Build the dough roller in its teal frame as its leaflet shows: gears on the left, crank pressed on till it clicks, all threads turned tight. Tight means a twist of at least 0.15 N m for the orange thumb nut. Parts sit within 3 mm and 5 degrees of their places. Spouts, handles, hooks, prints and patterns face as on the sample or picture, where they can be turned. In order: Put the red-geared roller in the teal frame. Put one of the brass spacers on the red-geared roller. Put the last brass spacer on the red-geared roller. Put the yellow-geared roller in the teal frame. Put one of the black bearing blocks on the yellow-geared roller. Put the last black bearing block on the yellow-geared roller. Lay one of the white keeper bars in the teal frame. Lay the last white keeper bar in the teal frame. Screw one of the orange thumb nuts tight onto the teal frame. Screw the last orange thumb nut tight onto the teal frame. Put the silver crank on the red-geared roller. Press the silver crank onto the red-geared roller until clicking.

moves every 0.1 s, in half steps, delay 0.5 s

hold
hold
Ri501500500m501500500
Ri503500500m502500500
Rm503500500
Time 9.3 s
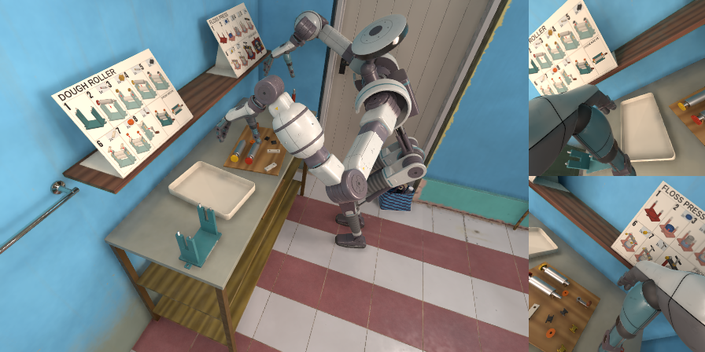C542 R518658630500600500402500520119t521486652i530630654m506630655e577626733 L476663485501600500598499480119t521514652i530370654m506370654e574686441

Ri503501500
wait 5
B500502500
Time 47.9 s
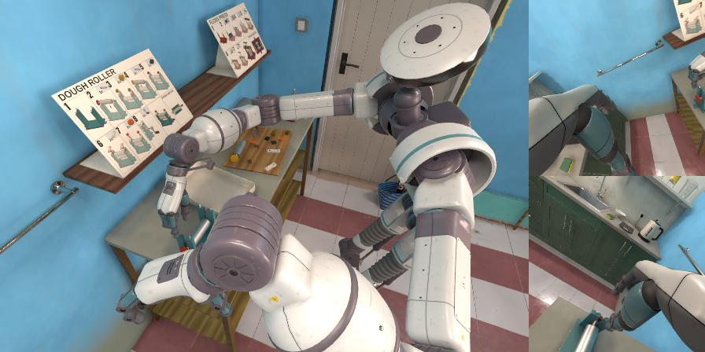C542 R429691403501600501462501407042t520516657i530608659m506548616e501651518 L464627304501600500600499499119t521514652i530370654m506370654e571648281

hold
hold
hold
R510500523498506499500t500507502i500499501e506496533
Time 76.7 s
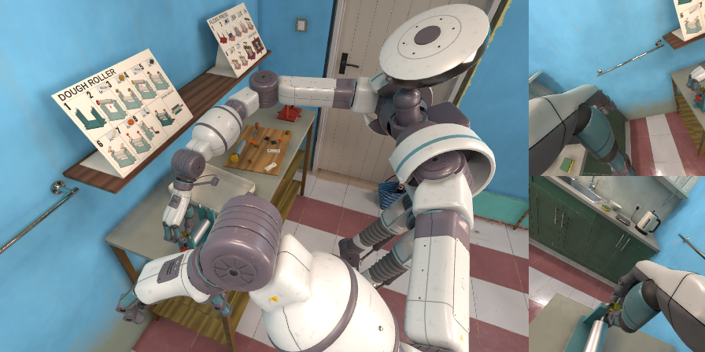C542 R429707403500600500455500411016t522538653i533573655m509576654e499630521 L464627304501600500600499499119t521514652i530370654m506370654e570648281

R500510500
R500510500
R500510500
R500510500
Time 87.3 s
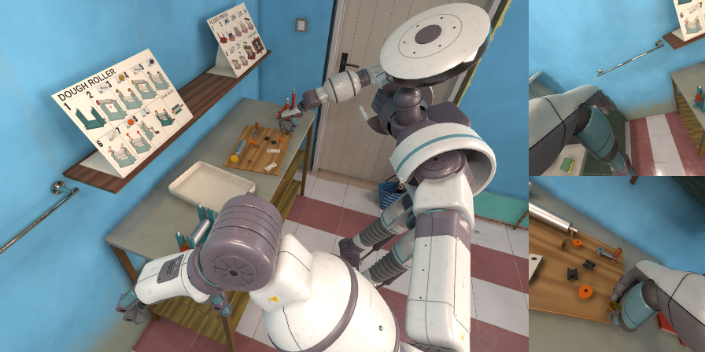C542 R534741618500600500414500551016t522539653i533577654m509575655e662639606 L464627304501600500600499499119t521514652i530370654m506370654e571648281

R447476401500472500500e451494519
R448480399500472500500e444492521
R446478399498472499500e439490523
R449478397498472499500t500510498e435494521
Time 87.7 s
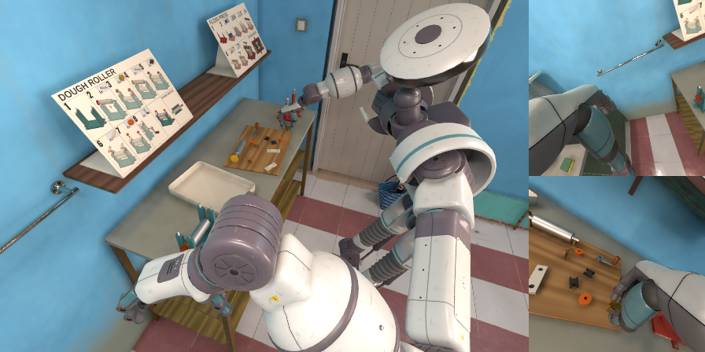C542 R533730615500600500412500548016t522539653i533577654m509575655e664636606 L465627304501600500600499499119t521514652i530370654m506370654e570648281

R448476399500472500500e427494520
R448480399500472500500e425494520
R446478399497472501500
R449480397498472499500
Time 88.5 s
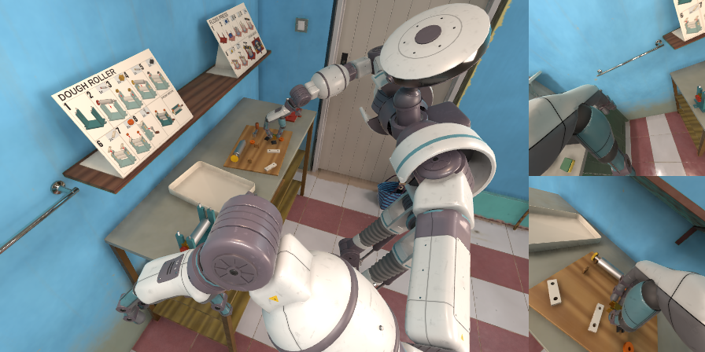C542 R512720574500600501401500511016t522539653i533577654m509575655e640633613 L464626304501600500600499499119t521514652i530370654m506370654e570648281

R448476399500472500500t499511497
R448476399500472500500e390480490
R448478399500472500500e386476482
R448476399499472502500e390474478
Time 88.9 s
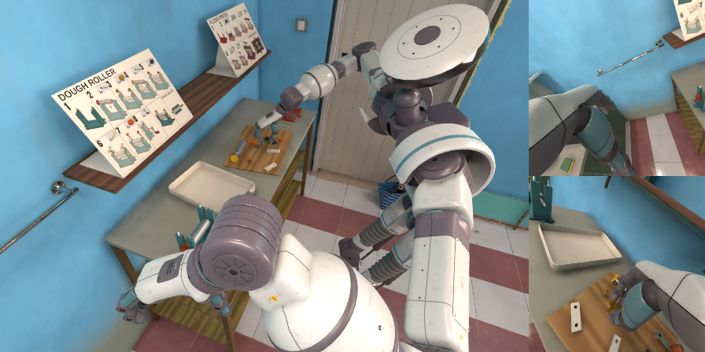C542 R501715553500600501400500490016t522539653i533577654m509575655e620631616 L464627304501600500600499499119t521514652i530370654m506370654e570648281

R449480397498472499500
R448476399498472499500
R448478399500472500500
R448478399499472502500e395478451
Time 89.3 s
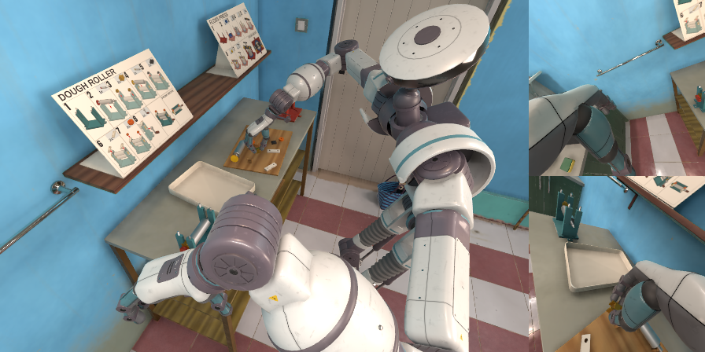C542 R490711532500600500405500470016t521539653i533576654m509575655e597628615 L464627304501600500600499499119t521514652i530370654m506370654e570648281

R448478399499472502500e397476446
R448476399499472502500e404476444
R450478400497472501500e407480437
R448476399497472501500
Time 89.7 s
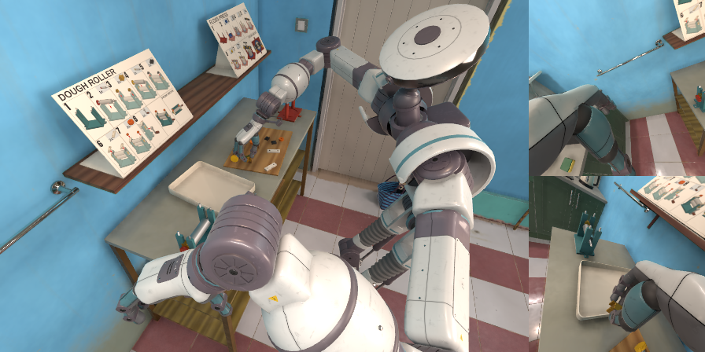C542 R479706510500600500413501451016t521539653i533576654m509575655e573623608 L464627304501600500600499499119t521514652i530370654m506370654e570648281

R448478399500472500500
R450480400500472500500e415490423
R448478399499472502500e419492418
R448480399499472502500e425502418
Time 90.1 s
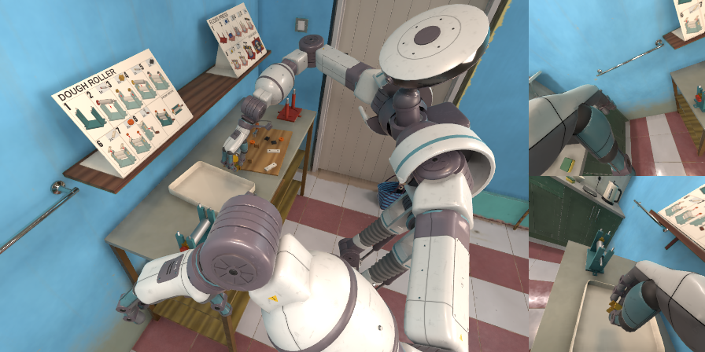C542 R468702489500600501425500434016t521539653i533576654m509575655e551618597 L464627304501600500600499499119t521514652i530370654m506370654e570649281

R451486396499474502500e428512415
R456494400497474501500e434518413
R465506415500478500500
R471514432499482502500
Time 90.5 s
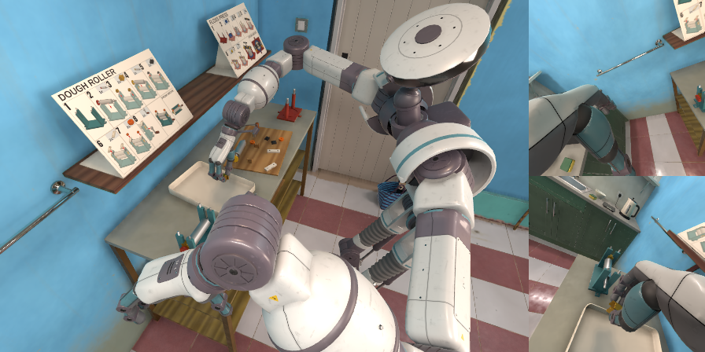C542 R457697467500600500440501420016t521539653i533576654m509575655e532615581 L464627304501600500600499499119t521514652i530370654m506370654e570648281

R485530462499490502500
R494534487
R500528500
R501518503e497506497
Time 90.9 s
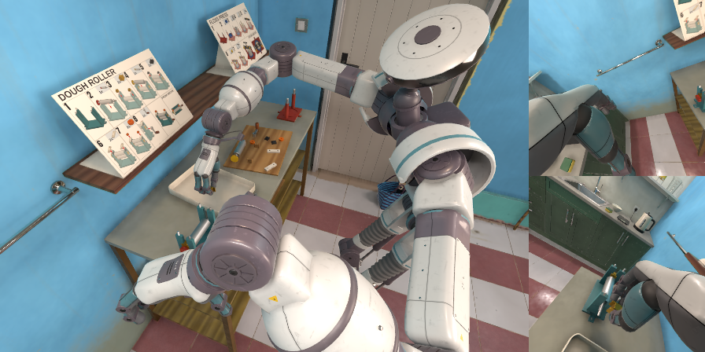C542 R447694446500600500457500410016t521539653i533576654m509575655e517617563 L464627304501600500600499499119t521514652i530370654m506370654e570648281

R500510500e500500500
hold
hold
hold
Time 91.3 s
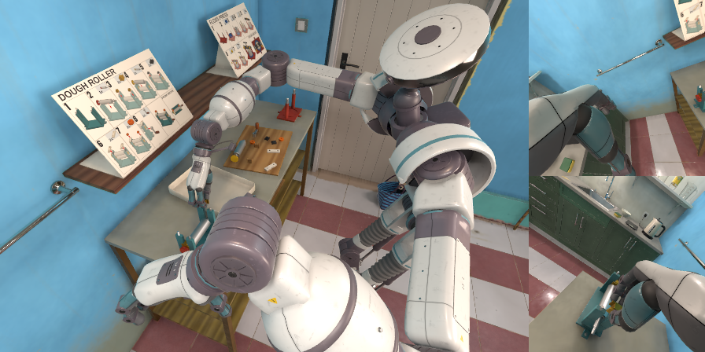C542 R443699436500600500465500406016t521539653i533576654m509575655e511622553 L464627304501600500600499499119t521514652i530370654m506370654e570648281

hold
hold
R502504501500498500500
R502508501t501511497
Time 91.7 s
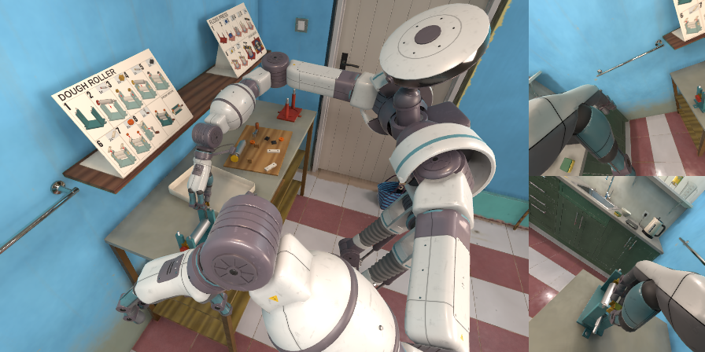C542 R443702436499600500465500406016t521539653i533576654m509575655e511623553 L464627304501600500600499499119t521514652i530370654m506370654e570648281

R500510500
R498508499
R500510500
R502512501
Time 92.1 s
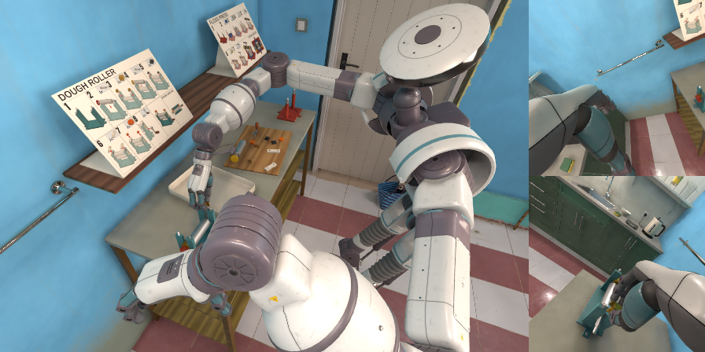C542 R443702436499600500465500406016t521539653i533576654m509575655e511623553 L464627304501600500600499499119t521514652i530370654m506370654e570648281

R502512501
R500510500
R500512500
R500512500
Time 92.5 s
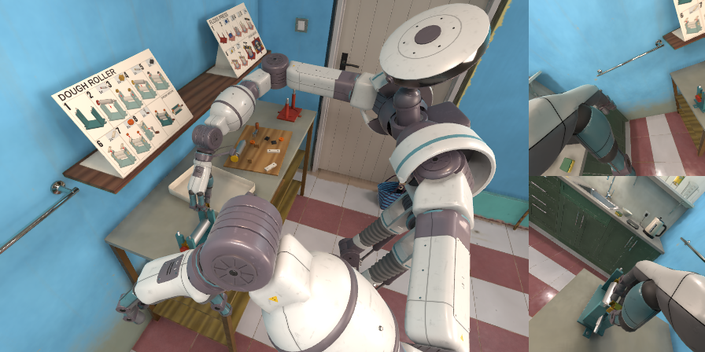C542 R443704436499600500465500406016t521539653i533576654m509575655e511624553 L464627304501600500600499499119t521514652i530370654m506370654e570648281

R500510500
R502510501
R502510501e499500497
R500510500e499500497
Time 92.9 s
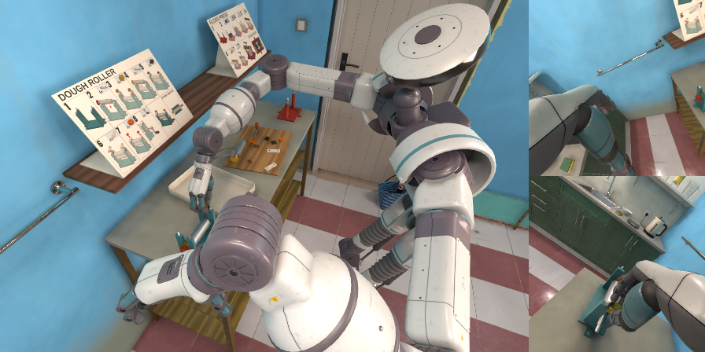C542 R443706436499600500466500406016t521539653i533576654m509575655e511626553 L464627304501600500600499499119t521514652i530370654m506370654e570648281

R500510500e499504497
R502512501e498506499
R500510500e498504499
R500510500e500506500
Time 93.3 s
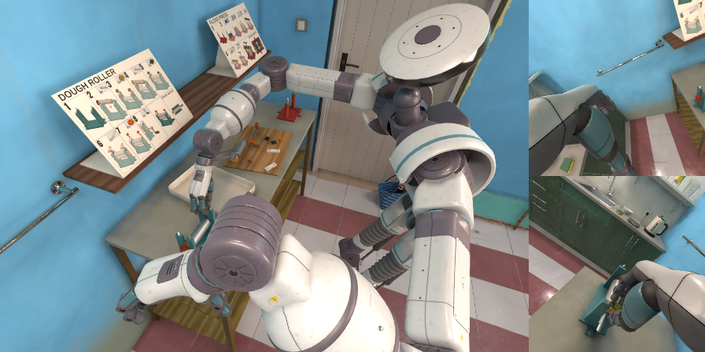C542 R443709436499600500466500406016t521540653i533577654m509576655e510627553 L464627304501600500600499499119t521514652i530370654m506370654e570648281

R500508500e501504498
R502508501e499504497
R502512501e500506500
R500512500e500508500
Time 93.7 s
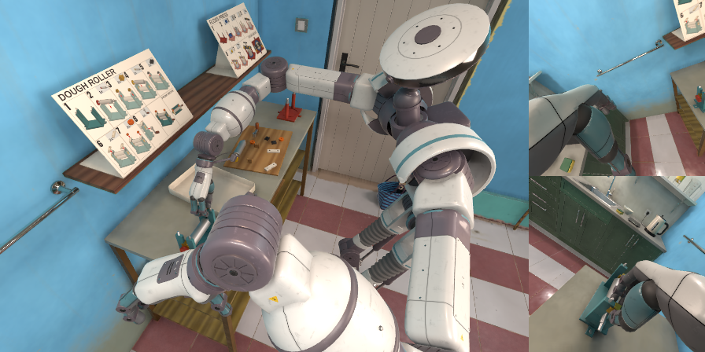C542 R443711436499600500466500406016t521540653i533577654m509576655e510628552 L464627304501600500600499499119t521514652i530370654m506370654e570648281

R500510500e499506497
R502510501e499506497
R502510501e499506497
R500510500e499506497
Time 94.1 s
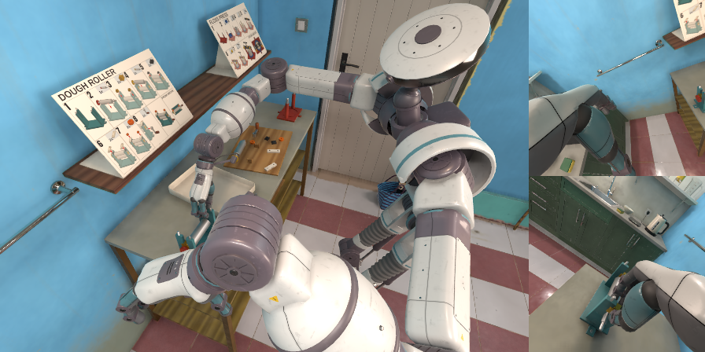C542 R443713436499600500466500406016t521540653i533577654m509576655e510629552 L464627304501600500600499499119t521514652i530370654m506370654e570648281

R500512500e499506497
R500510500e498504499
Re500502500
hold
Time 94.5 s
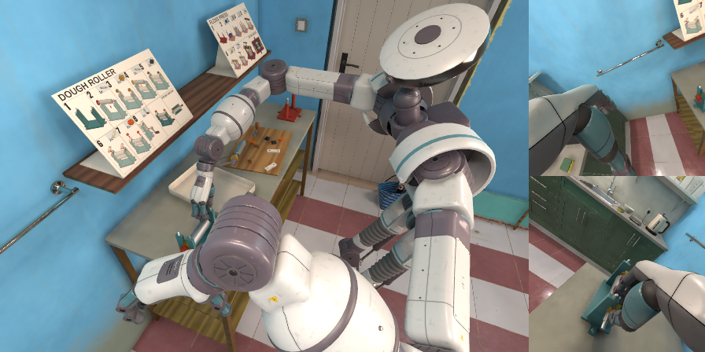C542 R443716436499600500466500406016t521540653i533577654m509576655e510630552 L464627304501600500600499499119t521514652i530370654m506370654e570648281

R500498500
R502502501
hold
hold
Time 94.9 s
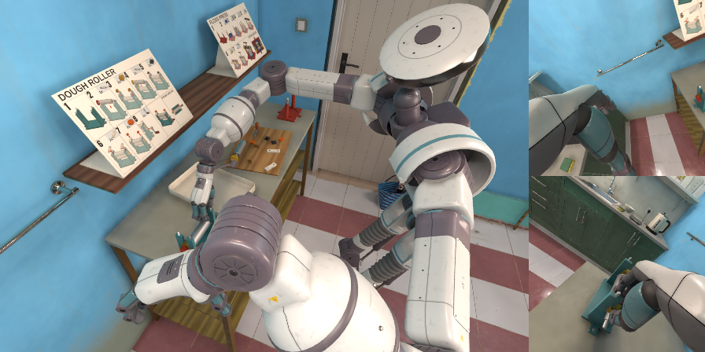C542 R443718436499600500466500406016t521540653i533577654m509576655e510631551 L464627304501600500600499499119t521514652i530370654m506370654e570648281

Rt501505499i500498500m500497499
Rt500501500i500500501m500499500
Rt500499500i500501500m500501500
hold
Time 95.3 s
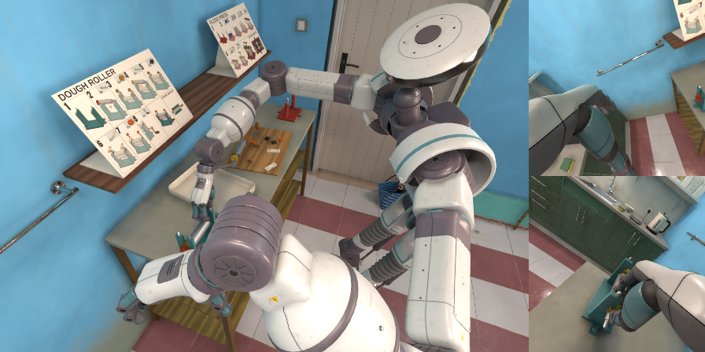C542 R443718436499600500466500406016t521540653i533577654m509576655e510632551 L464627304501600500600499499119t521514652i530370654m506370654e570648281

Rt500499499i500501499m500501499
Rt500499500i500501500m500501500
Rt500495500i500505500m500505500
Ri500505500m500506500
Rm500504500
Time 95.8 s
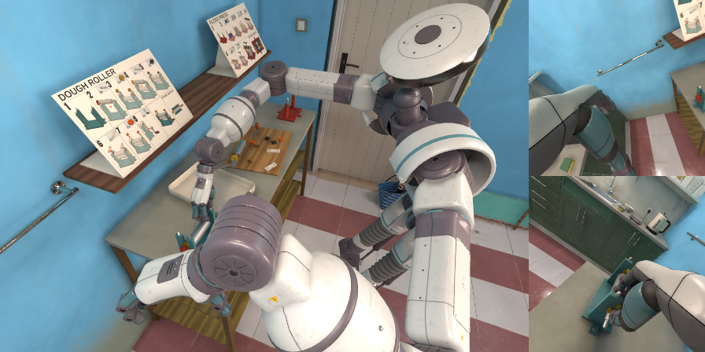C542 R443718436499600500466500406018t521538653i533578655m509577655e510632551 L464627304501600500600499499119t521514652i530370654m506370654e570648281

Ri500501500
R500498500m500501500
R500480500t501496500i500504500m500505499
R500460500t501492500i500508500m500508499e500478504
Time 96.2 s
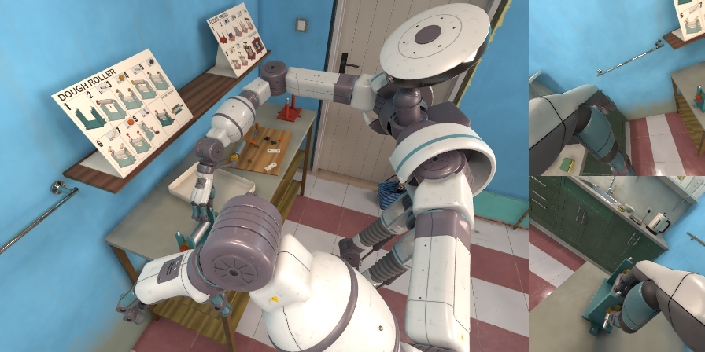C542 R443718436499600500466500406022t521537653i533579654m509579655e510632551 L464627304501600500600499499119t521514652i530370654m506370654e570648281

R500444500t500489500i500511500m500510500e502470505
R502440501t500488500i500511500m500511500e502470505
R500436500t500490500i500509500m500509500e504468506
R502442505m500506500e505470509
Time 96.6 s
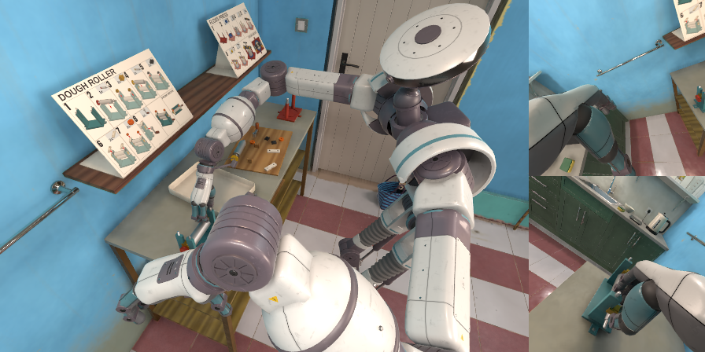C542 R443718436499600500466500406030t521533653i533583654m509583655e510631552 L464627304501600500600499499119t521514652i530370654m506370654e570648281

R508452523499506497500e514468523
R517466543499514497500
R528482574500524500500
R534492598500532500500e561470585
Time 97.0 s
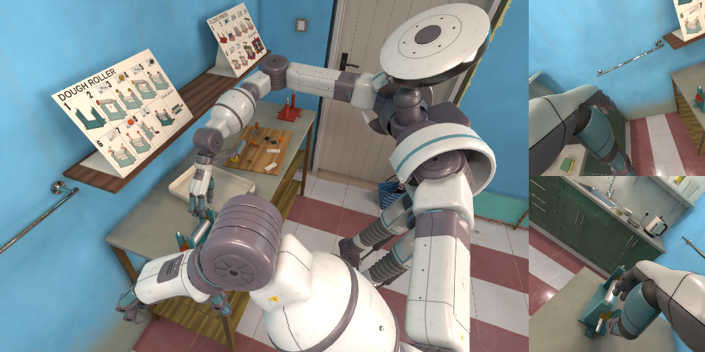C542 R443706436499600500465500406054t521521653i533595654m509595654e511626553 L464627304501600500600499499119t521514652i530370654m506370654e570648281

R533506612500536500500e568476588
R525512614500536500500e567486579
R519516613501534498500e569496575
R514516611501534498500e569502569
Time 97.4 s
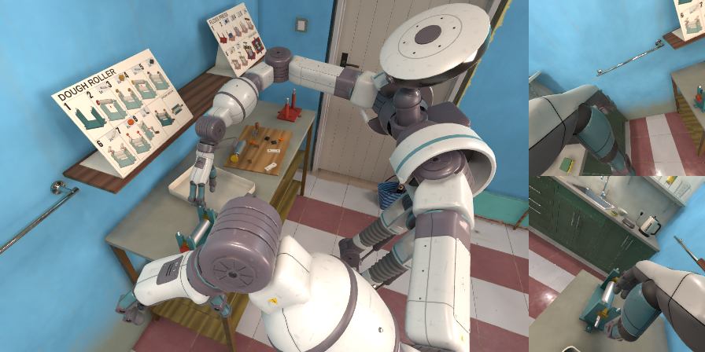C542 R445697442500600500459500409062t521517653i534599654m509599654e514619558 L464627304501600500600499499119t521514652i530370654m506370654e571648281

R513520613501536498500e571508565
R515518614500536500500e572514561
R517520614502534501500e574516558
R515518614502534501500e575514554
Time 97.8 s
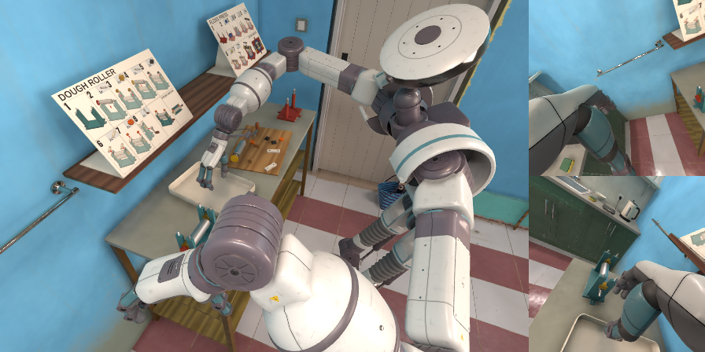C542 R452698466499600499437499422062t521517653i533599654m509599654e527615576 L465627304501600500600499499119t521514652i530370654m506370654e570649281

R513516613500536500500e572514546
R517522613501536498500e573518544
R515518612503536499500e571518539
R513516613502534501500e570516535
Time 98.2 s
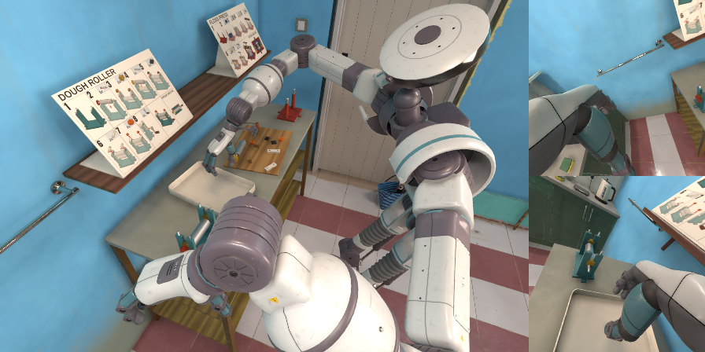C542 R455702490500600499419499441062t521517653i533599654m509599654e542616590 L464627304501600500600499499119t521514652i530370654m506370654e570648281

R515518614500534500500e571512533
R515518614500536500500
R515518612503536499500
R515518612503536499500
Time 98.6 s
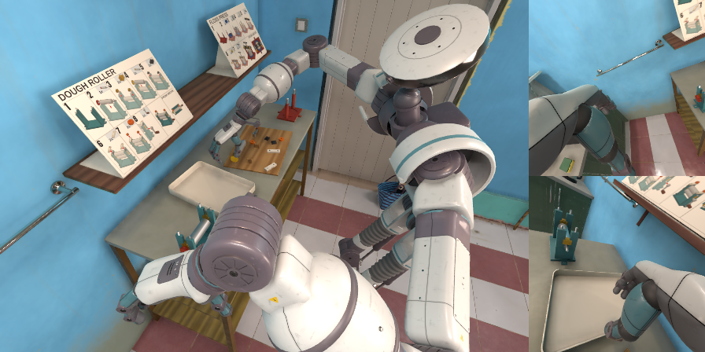C542 R458706514500600499407499464062t521517653i533599654m509599654e559620601 L464627304501600500600499499119t521514652i530370654m506370654e570649281

R515518614502536501500
R514522611500534500500e550506514
R514530600500530500500
R511540584502526501500
